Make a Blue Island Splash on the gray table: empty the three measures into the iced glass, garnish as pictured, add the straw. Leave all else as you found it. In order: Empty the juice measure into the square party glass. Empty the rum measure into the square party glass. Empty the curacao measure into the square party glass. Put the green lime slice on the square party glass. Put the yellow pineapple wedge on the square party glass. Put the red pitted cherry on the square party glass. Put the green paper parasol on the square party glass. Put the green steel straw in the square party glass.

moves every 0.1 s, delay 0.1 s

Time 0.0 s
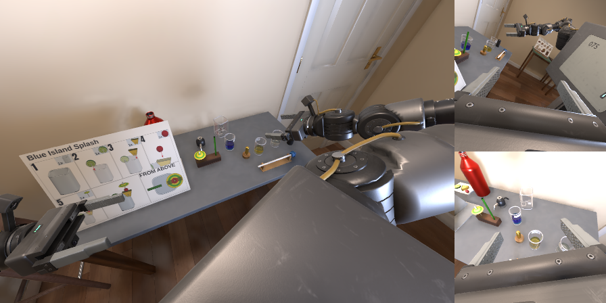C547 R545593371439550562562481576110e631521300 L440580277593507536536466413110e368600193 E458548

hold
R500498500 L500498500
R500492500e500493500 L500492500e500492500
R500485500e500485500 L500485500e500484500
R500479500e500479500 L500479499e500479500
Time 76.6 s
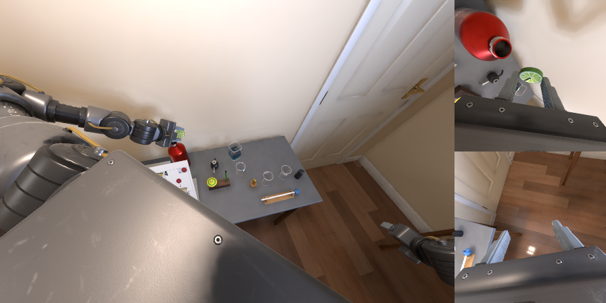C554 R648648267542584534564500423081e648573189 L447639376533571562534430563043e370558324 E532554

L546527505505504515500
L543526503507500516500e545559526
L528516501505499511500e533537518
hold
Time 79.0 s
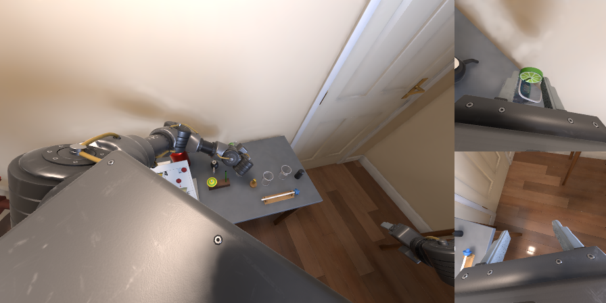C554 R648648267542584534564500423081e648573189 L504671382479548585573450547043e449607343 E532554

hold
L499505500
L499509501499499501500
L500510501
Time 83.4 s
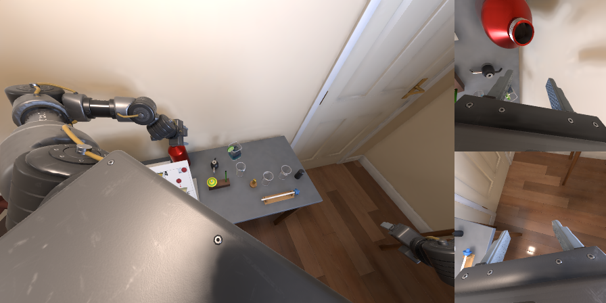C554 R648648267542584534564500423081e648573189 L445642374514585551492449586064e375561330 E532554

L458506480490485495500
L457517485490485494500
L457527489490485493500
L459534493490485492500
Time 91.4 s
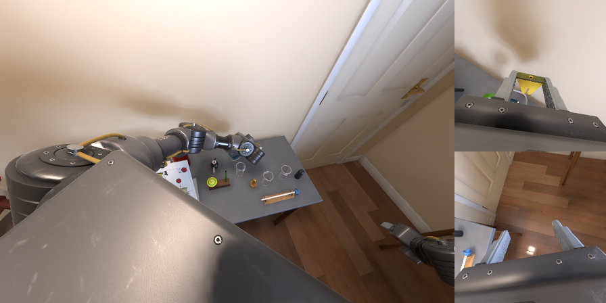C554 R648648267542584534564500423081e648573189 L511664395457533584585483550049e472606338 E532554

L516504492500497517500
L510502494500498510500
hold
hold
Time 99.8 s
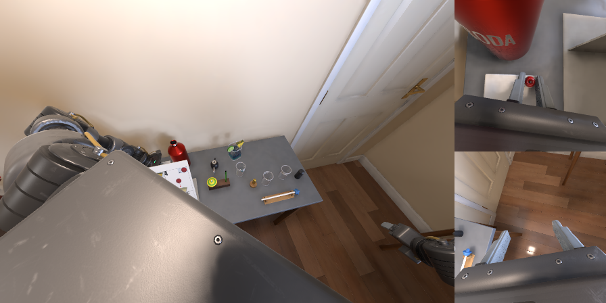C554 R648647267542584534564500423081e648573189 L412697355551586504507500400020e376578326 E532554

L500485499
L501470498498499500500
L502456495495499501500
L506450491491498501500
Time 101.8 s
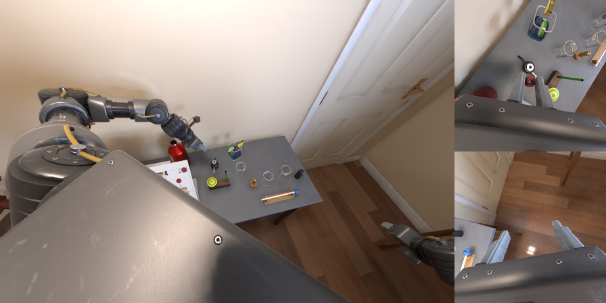C554 R648647267542584534564500423081e648573190 L471655367542589518562486423020e386570339 E532554

L550511519506482502500
L548511519505482502500
L549512518505482502500
L549512518505482503500
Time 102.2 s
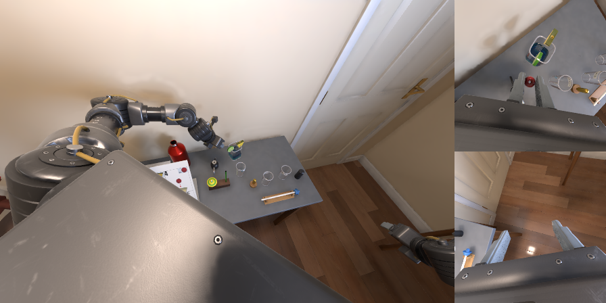C554 R648648267542584534564500423081e648573189 L492659375533588535580493441020e407583348 E532554

L548512517504482503500
L545512516504483503500
L528508510503489502500
hold
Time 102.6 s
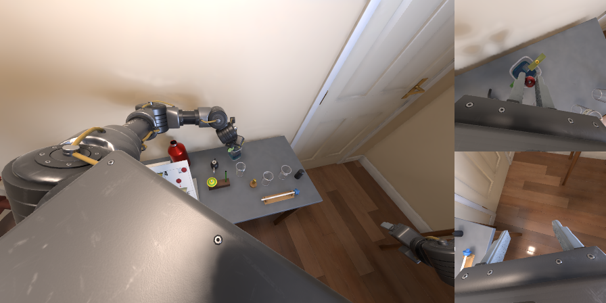C554 R648648267542584534564500423081e648573189 L512664383520586547593499463020e435592352 E532554

L499501500
hold
L499501501
L503504511
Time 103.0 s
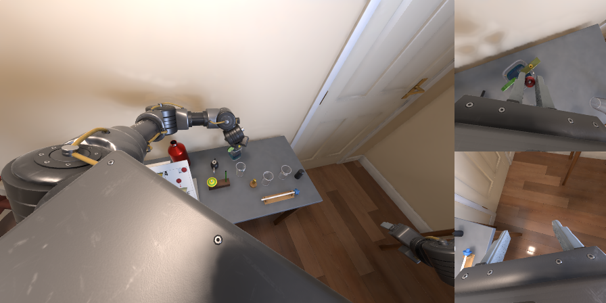C554 R648647267542584534564500423081e649573190 L515665384518586548594500466020e440593352 E532554

L506507520
L506509520
L504509514
L502508507500501499500
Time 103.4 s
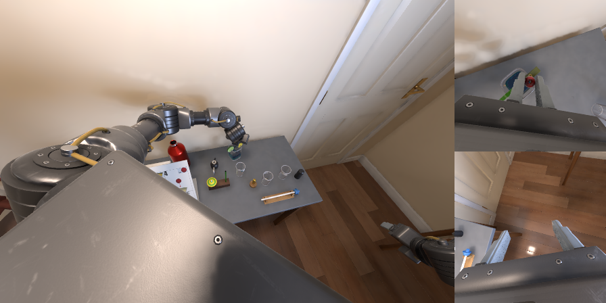C554 R648648267542584534564500423081e648573189 L516668391517586548594500466020e442593352 E532554

L500507502
hold
hold
hold
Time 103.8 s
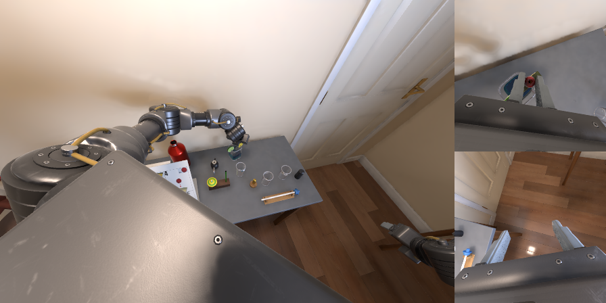C554 R648648267542584534564500423081e648573189 L517670392518586548594500465020e442593352 E532554

hold
L500500500500500500511
hold
hold
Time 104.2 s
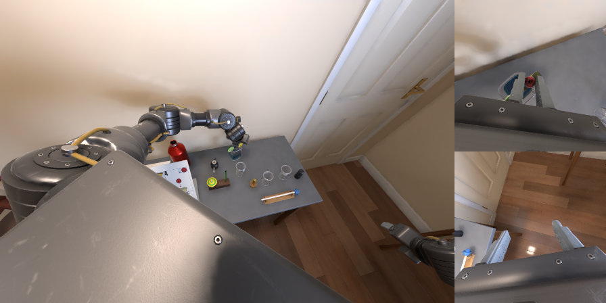C554 R648648267542584534564500423081e648573189 L517670392518586548594500465026e442593352 E532554

hold
L499494497
L497483493
L495472488
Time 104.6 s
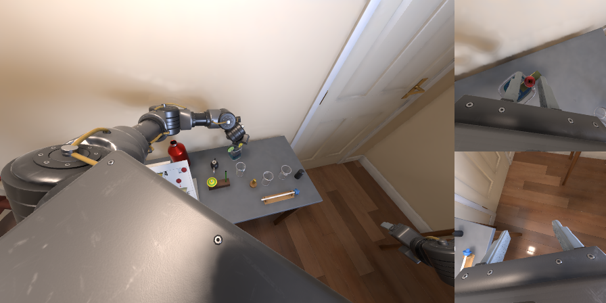C554 R648648267542584534564500423081e648573189 L517670391518586548594500465031e442593352 E532554

L494464484
L494469486
L497485493
hold
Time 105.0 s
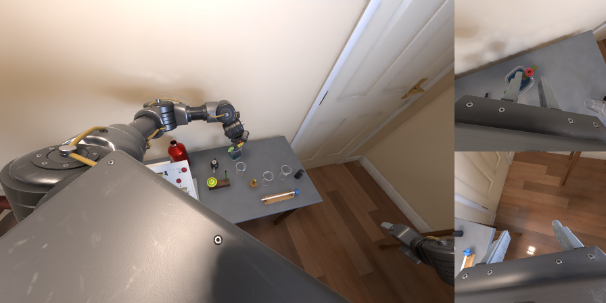C554 R648648267542584534564500423081e648573190 L515657386519585548594499465031e439589354 E532554

L500501500
hold
L494496490498499501500e501494503
L484491472496497501500e499484507
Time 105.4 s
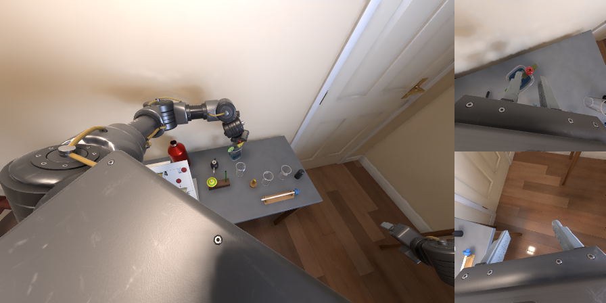C554 R648648267542584534564500423081e648573189 L514656385518586548594500466031e439588354 E532554

L476489460495496502500e498475511
L472490456494495502500e499471512
L471493455493495502500e503469511
L471497454493495503500e508469511
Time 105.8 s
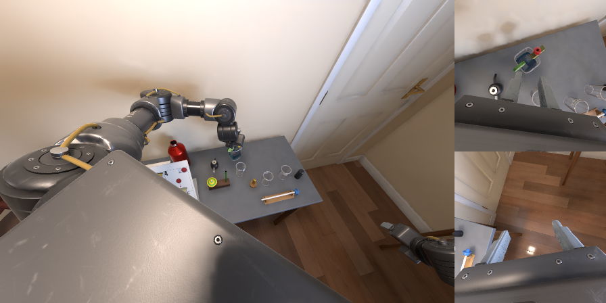C554 R648648267542584534564500423081e648573189 L506652371515589543595499470031e439580358 E532554

L470500454493495503500e511469510
L470502454493495503500e513474508
L471506454492495503500e517479505
L472512455492495503500e521485503
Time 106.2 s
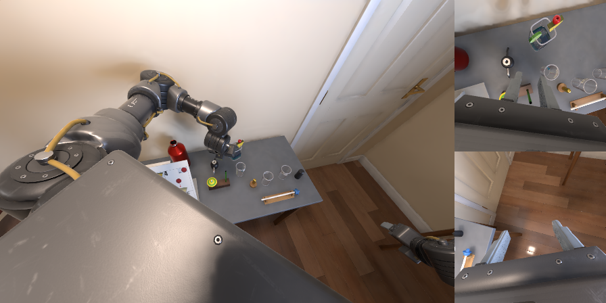C554 R648648267542584534564500423081e648573189 L493652349509593535597499477031e444566362 E532554

L473520457493495502500e523493501
L475527461493495502500e521501499
L477533464493495502500e512517496
L479537466493495502500
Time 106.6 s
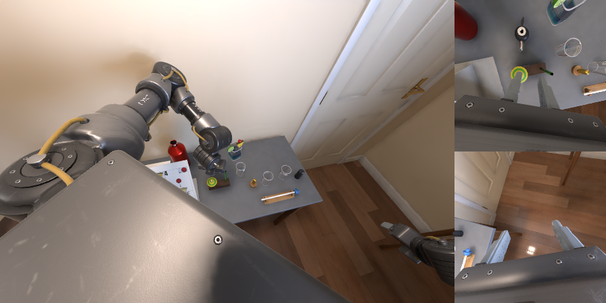C554 R648648267542584534564500423081e648573189 L482661332505596526599499485031e452568361 E532554

L484530474494497502500
L492514488
hold
hold
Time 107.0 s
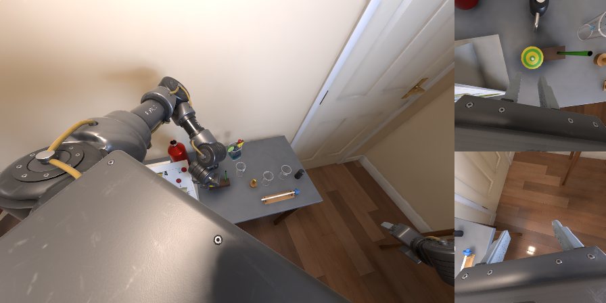C554 R648647267542584534564500423081e649573189 L477671324502598520599500488031e451575359 E532554

hold
hold
L502512515500499500497
L503524529500499499500
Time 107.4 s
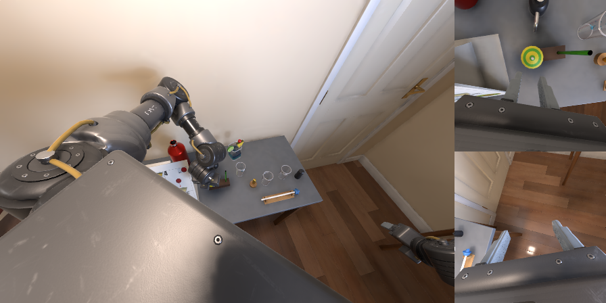C554 R648647267542584534564500423081e648573189 L477671324502598520599501488031e450575359 E532554

L501526526
L500520515501500499497
L501511505
L501503501500500499497
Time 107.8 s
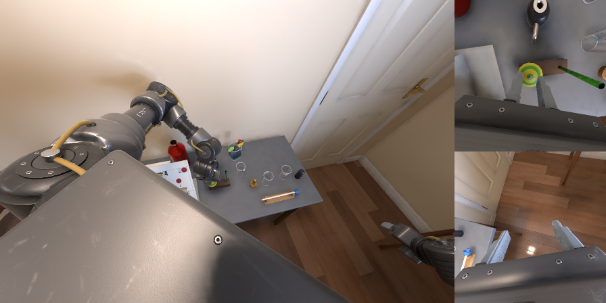C554 R648647267542584534564499423081e649573189 L479680333502598520599500489026e440579358 E532554

hold
L499500500500500500497
L499500500
L500500500500500500497
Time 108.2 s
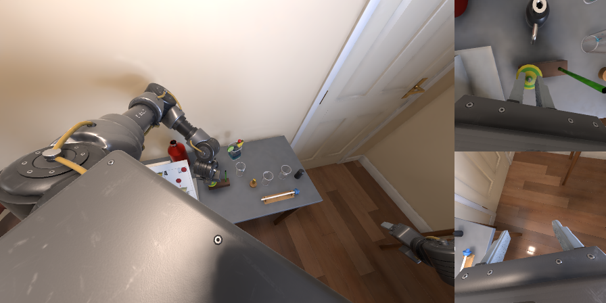C554 R648647267542584534564500423081e648573190 L478681333502598521599500489020e439579358 E532554

hold
L501500500500500500497
L500500500
L499500500500500500497
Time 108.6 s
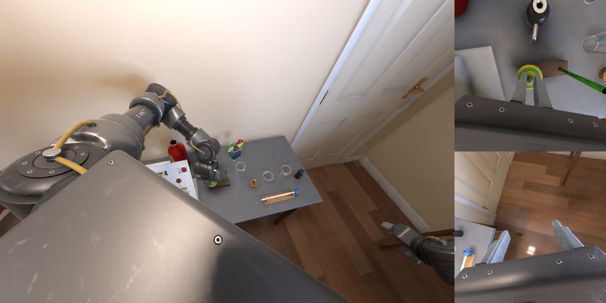C554 R648647267542584534564500423081e648573189 L478681333502598521599500489014e439579358 E532554

hold
L500500500500500500497
hold
L500500499500500500497
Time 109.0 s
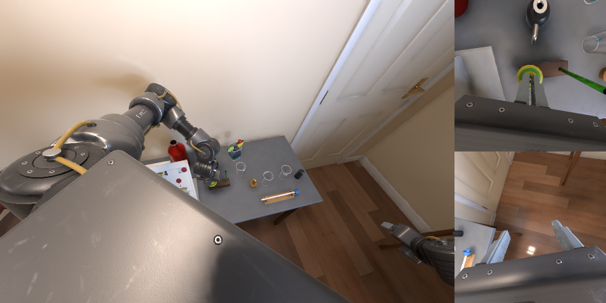C554 R648647267542584534564500423081e648573189 L478681333502598520599500489006e439579358 E532554

hold
L500500500
hold
hold
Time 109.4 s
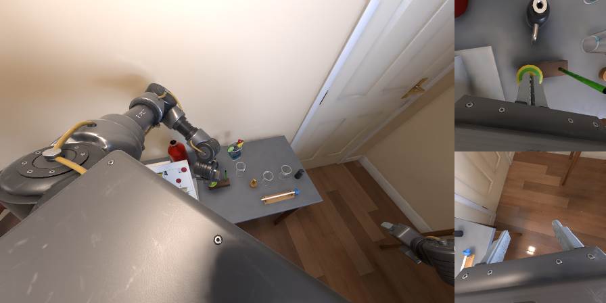C554 R648647267542584534564500423081e648573189 L478681333502598521599500489005e439580358 E532554

L500486500500500500507e504488504
L500472500e507478507
L504461504e509471509
L507457509e511466509
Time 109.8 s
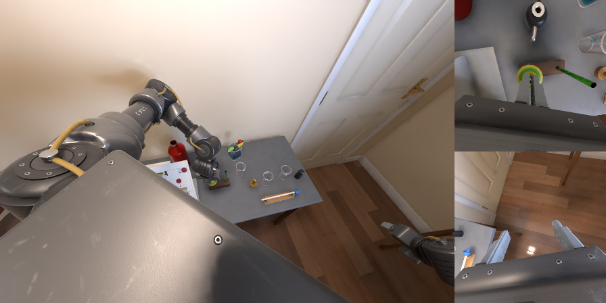C554 R648648267542584534564500423081e648573189 L478676333503598520599499489005e440575359 E532554

L511452515499500501500e510457509
L514451519
L517452522
L520454526
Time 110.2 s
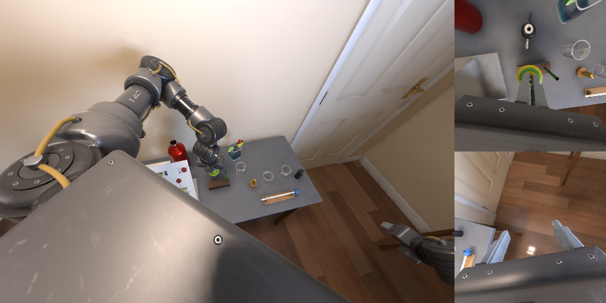C554 R648648267542584534564500423081e648573189 L483656339503598520599500489005e443559363 E532554

L524462531499501501500
L529472537
L533485542499500501500e512485500
L535495544e519492499
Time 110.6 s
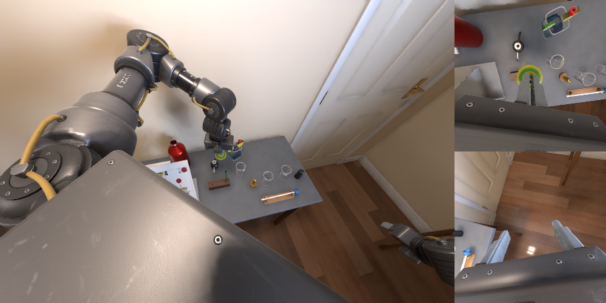C554 R648647267542584535564500423081e648573190 L493640352502598519599501488005e444545364 E532554

L536501544500500500500
L535506543
L535509544500500500500
L531514540
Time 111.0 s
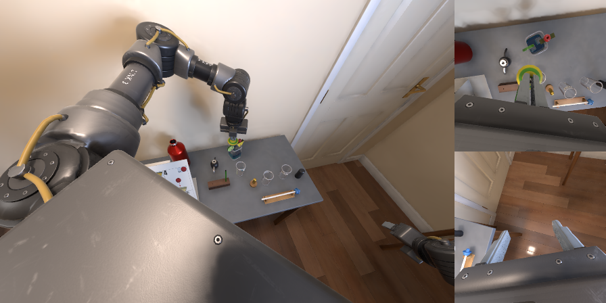C554 R648646267542584535564500423081e648572190 L509639372501599517599501489005e457543363 E532554

L520510526
L507505509
hold
hold
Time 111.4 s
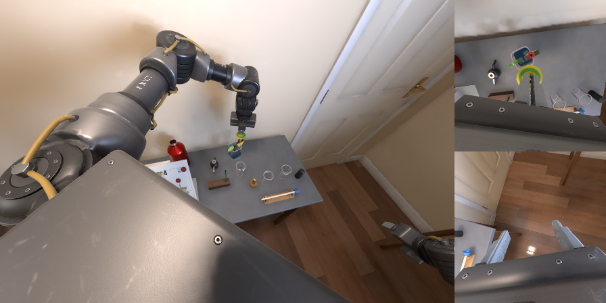C554 R648646267542584534564500423081e648572189 L516642381500599517599502489005e462546362 E532554

hold
hold
L501503516
L502505530500501499500
